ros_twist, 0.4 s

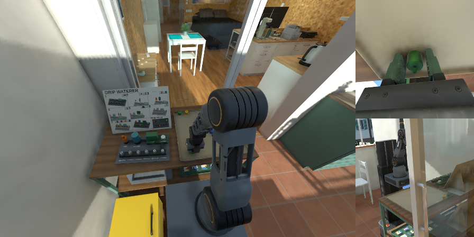R 362 15 25, 1 0 -100, 5 -100 0, 40. Base. Head -7 47. Camera 19 157 693, 68 -8 -73, -12 -99 0

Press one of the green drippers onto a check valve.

twist: {linear: {x: 0.000, y: 0.000, z: 0.000}, angular: {x: 0.00, y: 0.00, z: 0.00}}
gripper: {position: 0.000}
cmd_vel: {linear: {x: 0.000, y: 0.000}, angular: {z: 0.000}}
head: {pan: 0.00, tilt: 0.00}
